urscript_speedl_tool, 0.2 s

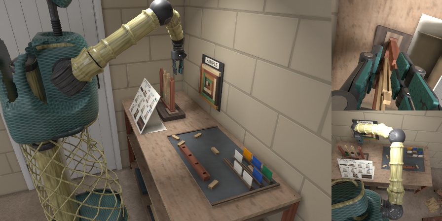R 77 493 1617, 0 100 1, -95 1 -32, 26. Base. Camera 1670, -1 44 90, 100 2 0

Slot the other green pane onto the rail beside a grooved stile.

speedl(in_tool([0.234, -0.053, 0.017, 0.00, 0.00, 0.00]), a=5)
rq_move(196)
set_base([0.000, 0.000, 0.00])
